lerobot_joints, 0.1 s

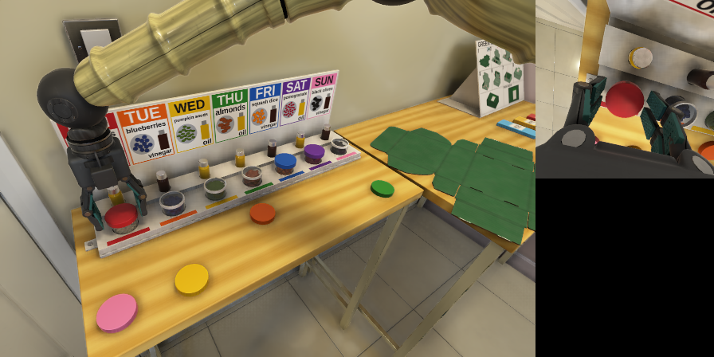R joints 111 -8 45 62 -44 -63 65, 860 200 924, 0 0 -100, -26 -97 0, 68. Torso joints 648. Base. Camera 389 300 1328, 51 -60 -62, -73 -68 5
{"j1.pos": 110.5, "j2.pos": -8.3, "j3.pos": 44.8, "j4.pos": 61.8, "j5.pos": -44.3, "j6.pos": -62.9, "j7.pos": 64.8, "grip.pos": 61, "t1.pos": 647.7, "forward.pos": 0.0, "left.pos": 0.0, "turn_left.pos": 0.0}

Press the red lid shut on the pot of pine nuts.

{"j1.pos": 111.3, "j2.pos": -8.2, "j3.pos": 45.0, "j4.pos": 61.8, "j5.pos": -43.8, "j6.pos": -63.4, "j7.pos": 64.6, "grip.pos": 61, "t1.pos": 647.6, "forward.pos": 0.2, "left.pos": 0.0, "turn_left.pos": 0.0}
